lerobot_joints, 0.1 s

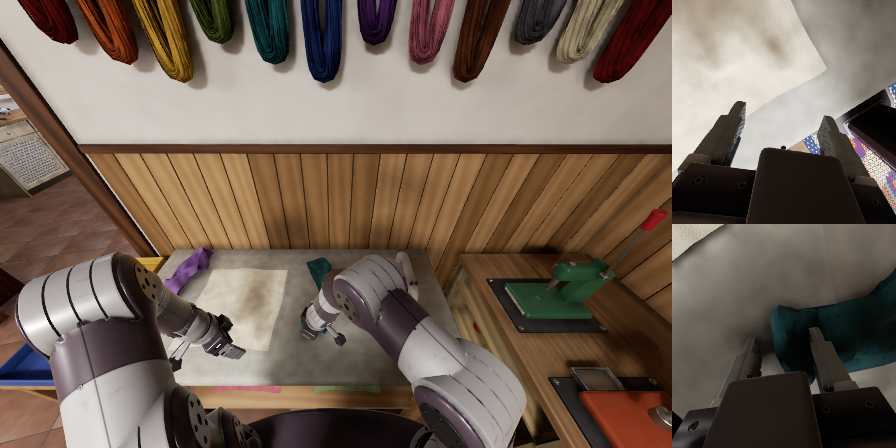R joints -39 23 46 89 -91 1 65, 418 85 883, 29 22 -93, 87 -46 17, 54. L joints 35 -3 49 111 40 23 -117, 336 305 949, 19 -17 -97, -70 -71 -1, 80. Torso joints 738. Base. Camera 50 2 1628, 77 0 -63, 0 -100 0
{"right_j1.pos": -38.9, "right_j2.pos": 22.7, "right_j3.pos": 46.3, "right_j4.pos": 88.9, "right_j5.pos": -90.7, "right_j6.pos": 1.2, "right_j7.pos": 65.3, "right_grip.pos": 57, "left_j1.pos": 35.2, "left_j2.pos": -2.8, "left_j3.pos": 49.1, "left_j4.pos": 111.5, "left_j5.pos": 40.3, "left_j6.pos": 23.4, "left_j7.pos": -117.1, "left_grip.pos": 85, "t1.pos": 738.1, "forward.pos": 0.0, "left.pos": 0.0, "turn_left.pos": 0.0}

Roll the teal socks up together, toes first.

{"right_j1.pos": -38.7, "right_j2.pos": 22.9, "right_j3.pos": 46.6, "right_j4.pos": 88.4, "right_j5.pos": -90.8, "right_j6.pos": 1.1, "right_j7.pos": 65.1, "right_grip.pos": 57, "left_j1.pos": 35.2, "left_j2.pos": -2.8, "left_j3.pos": 49.0, "left_j4.pos": 111.5, "left_j5.pos": 40.3, "left_j6.pos": 23.4, "left_j7.pos": -117.1, "left_grip.pos": 85, "t1.pos": 738.1, "forward.pos": -0.2, "left.pos": 0.0, "turn_left.pos": 0.0}
